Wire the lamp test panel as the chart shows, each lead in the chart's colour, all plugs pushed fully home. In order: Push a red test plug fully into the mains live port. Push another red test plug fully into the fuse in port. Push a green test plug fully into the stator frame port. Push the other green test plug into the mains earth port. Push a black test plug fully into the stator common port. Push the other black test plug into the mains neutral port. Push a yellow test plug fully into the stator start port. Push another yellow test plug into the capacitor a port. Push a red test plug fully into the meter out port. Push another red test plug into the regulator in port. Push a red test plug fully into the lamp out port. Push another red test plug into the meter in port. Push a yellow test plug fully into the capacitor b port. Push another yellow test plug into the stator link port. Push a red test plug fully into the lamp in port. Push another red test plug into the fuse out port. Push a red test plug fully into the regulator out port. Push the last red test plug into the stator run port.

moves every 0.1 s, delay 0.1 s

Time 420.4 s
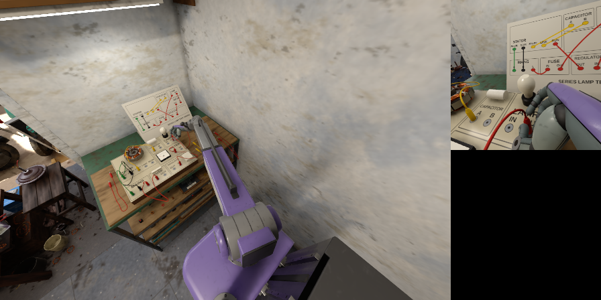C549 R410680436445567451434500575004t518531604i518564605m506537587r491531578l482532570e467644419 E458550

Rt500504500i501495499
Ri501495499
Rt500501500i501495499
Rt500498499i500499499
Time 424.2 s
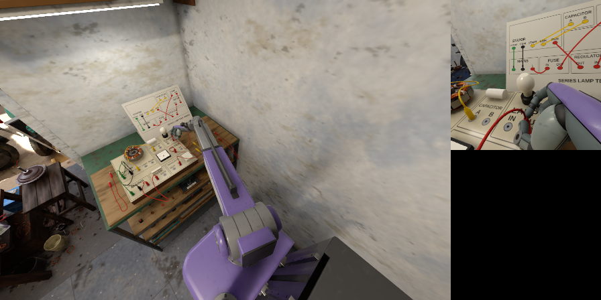C549 R410681437445567451434500575000t520536605i520556603m507532570r492529566l484531556e467645419 E458550

Rt500498500i500501500r500500499
Rt500497499i500503500
Rt499494499i499508501m500501505r500500503l500500502
Rt498496499m500502510r500501507l500500508
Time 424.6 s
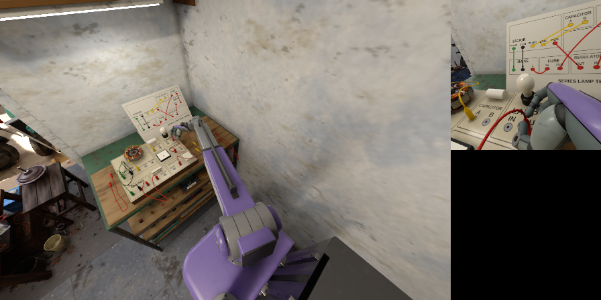C549 R410681437445567451434500575000t521533605i520558603m507532570r492529565l482531556e467645419 E458550

Ri499504501m500502511r500501505l500501510
Rt498500500i499502501m499503510r499502508l500501507
R502498500t499499500i499502501m499502507r499502506l500502504
R504495502t499499500r500501503l500501502
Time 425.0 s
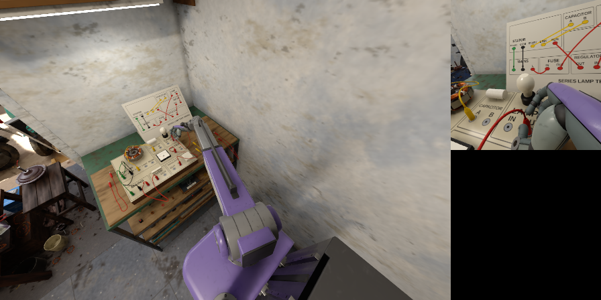C549 R410681437445567451434500575004t519530604i519564605m507534582r492530573l482532565e467645419 E458550

R509491507m500501502r500501503l500501502
R514487511m500501501l500500504
R522485515
R526486515
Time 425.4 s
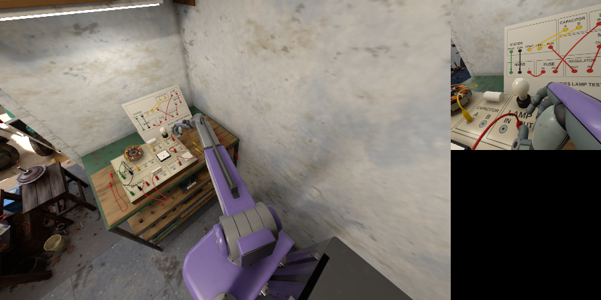C549 R413678439445567451434500575007t518529604i518566605m506536586r491531578l482533568e469642421 E458550

R518491510
R508496504l500500501
hold
hold
